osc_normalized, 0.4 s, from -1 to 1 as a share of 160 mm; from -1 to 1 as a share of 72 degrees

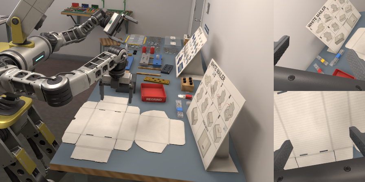R 471 -60 137, 0 14 -99, 100 0 0, 110. L 471 232 356, 86 -48 -17, -42 -48 -77, 110. Base. Camera 654 -1108 677, -8 90 -43, 99 12 7

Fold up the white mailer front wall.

[0.000, 0.000, 0.000, 0.000, 0.000, 0.000, -1.00, -0.226, -0.597, -0.521, 0.038, 0.407, -0.131, -1.00, 0.000, 0.000, 0.000]
